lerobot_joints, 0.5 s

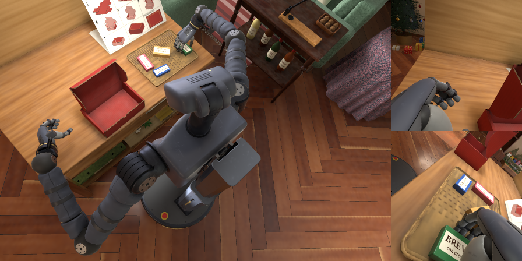R joints 80 52 -105 42 140 -81 -111, 552 -449 804, 0 0 -100, 0 100 0, 63, tips 14 -1 124, 21 76 125, 4 79 125, -13 76 122, -28 90 109. L joints -17 50 24 124 71 -56 48, 464 322 930, 24 -70 -67, -94 -33 0, 50, tips 15 -15 124, 21 -80 126, 4 -79 125, -12 -80 122, -28 -81 109. Torso joints 645. Base. Camera -91 286 1917, 18 -36 -91, -66 -73 16
{"right_j1.pos": 79.9, "right_j2.pos": 52.2, "right_j3.pos": -105.2, "right_j4.pos": 42.1, "right_j5.pos": 140.1, "right_j6.pos": -80.6, "right_j7.pos": -111.2, "right_grip.pos": 66, "right_thumb_x.pos": 14.5, "right_thumb_y.pos": -0.7, "right_thumb_z.pos": 124.0, "right_index_x.pos": 20.7, "right_index_y.pos": 76.0, "right_index_z.pos": 125.5, "right_middle_x.pos": 3.9, "right_middle_y.pos": 79.5, "right_middle_z.pos": 125.5, "right_ring_x.pos": -12.7, "right_ring_y.pos": 75.8, "right_ring_z.pos": 121.9, "right_little_x.pos": -27.7, "right_little_y.pos": 90.3, "right_little_z.pos": 108.9, "left_j1.pos": -16.6, "left_j2.pos": 49.7, "left_j3.pos": 24.4, "left_j4.pos": 124.0, "left_j5.pos": 70.9, "left_j6.pos": -56.2, "left_j7.pos": 47.6, "left_grip.pos": 52, "left_thumb_x.pos": 14.7, "left_thumb_y.pos": -14.8, "left_thumb_z.pos": 123.9, "left_index_x.pos": 20.9, "left_index_y.pos": -79.5, "left_index_z.pos": 125.7, "left_middle_x.pos": 3.8, "left_middle_y.pos": -79.3, "left_middle_z.pos": 125.0, "left_ring_x.pos": -12.3, "left_ring_y.pos": -79.8, "left_ring_z.pos": 121.8, "left_little_x.pos": -27.9, "left_little_y.pos": -81.5, "left_little_z.pos": 109.4, "t1.pos": 644.6, "forward.pos": 0.0, "left.pos": 0.0, "turn_left.pos": 0.0}

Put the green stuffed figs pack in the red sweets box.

{"right_j1.pos": 79.7, "right_j2.pos": 52.1, "right_j3.pos": -105.1, "right_j4.pos": 41.7, "right_j5.pos": 140.3, "right_j6.pos": -80.7, "right_j7.pos": -111.4, "right_grip.pos": 60, "right_thumb_x.pos": 14.6, "right_thumb_y.pos": 0.5, "right_thumb_z.pos": 124.2, "right_index_x.pos": 20.7, "right_index_y.pos": 66.1, "right_index_z.pos": 125.5, "right_middle_x.pos": 3.9, "right_middle_y.pos": 80.0, "right_middle_z.pos": 125.4, "right_ring_x.pos": -12.7, "right_ring_y.pos": 68.0, "right_ring_z.pos": 121.6, "right_little_x.pos": -27.7, "right_little_y.pos": 90.3, "right_little_z.pos": 109.0, "left_j1.pos": -16.5, "left_j2.pos": 49.7, "left_j3.pos": 24.3, "left_j4.pos": 124.0, "left_j5.pos": 70.8, "left_j6.pos": -56.2, "left_j7.pos": 47.7, "left_grip.pos": 52, "left_thumb_x.pos": 14.9, "left_thumb_y.pos": -14.9, "left_thumb_z.pos": 123.9, "left_index_x.pos": 21.0, "left_index_y.pos": -80.2, "left_index_z.pos": 125.6, "left_middle_x.pos": 3.8, "left_middle_y.pos": -79.3, "left_middle_z.pos": 125.0, "left_ring_x.pos": -12.2, "left_ring_y.pos": -79.9, "left_ring_z.pos": 121.8, "left_little_x.pos": -27.8, "left_little_y.pos": -81.6, "left_little_z.pos": 109.4, "t1.pos": 644.5, "forward.pos": 0.0, "left.pos": 0.0, "turn_left.pos": 0.0}
